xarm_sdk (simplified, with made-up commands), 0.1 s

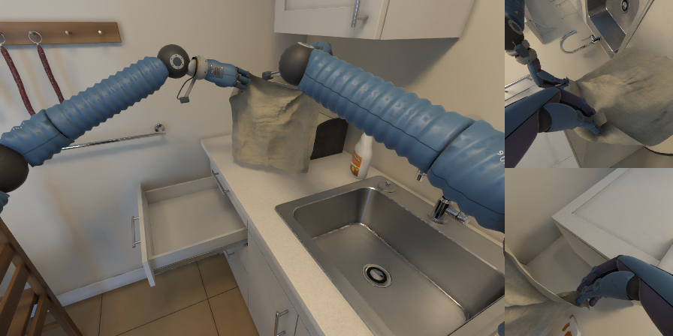R 1032 -76 1314, 75 -13 -65, 65 -6 76, 1, tips 15 34 144, 23 49 142, 6 50 142, -11 44 137. L 1029 182 1272, 93 -6 -36, 6 100 0, 0, tips 14 -37 144, 23 -49 142, 6 -52 142, -10 -45 137. Camera 241 -167 1457, 80 31 -51, 36 -93 0
right.set_servo_cartesian([1031.5, -76.1, 1313.8, 130.6, 2.0, 82.2])
right.set_gripper_position(4)
right.move_thumb(14.7, 33.8, 143.8)
right.move_index(23.2, 49.0, 142.3)
right.move_middle(6.3, 49.7, 142.0)
right.move_ring(-10.6, 43.7, 137.2)
left.set_servo_cartesian([1028.6, 182.3, 1272.5, -179.8, 69.1, 176.6])
left.set_gripper_position(0)
left.move_thumb(14.3, -37.1, 143.8)
left.move_index(23.4, -49.5, 141.6)
left.move_middle(6.3, -51.7, 142.0)
left.move_ring(-10.4, -45.4, 137.4)

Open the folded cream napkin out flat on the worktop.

right.set_servo_cartesian([1037.5, -82.2, 1306.5, 129.2, 1.8, 83.1])
right.set_gripper_position(3)
right.move_thumb(14.8, 39.2, 143.6)
right.move_index(21.9, 45.9, 141.0)
right.move_middle(6.2, 47.7, 141.0)
right.move_ring(-10.5, 44.5, 137.2)
left.set_servo_cartesian([1038.5, 179.2, 1276.1, -180.1, 71.1, 176.7])
left.set_gripper_position(4)
left.move_thumb(15.9, -51.6, 141.9)
left.move_index(21.4, -41.1, 138.0)
left.move_middle(6.0, -46.8, 139.9)
left.move_ring(-10.4, -45.2, 137.3)
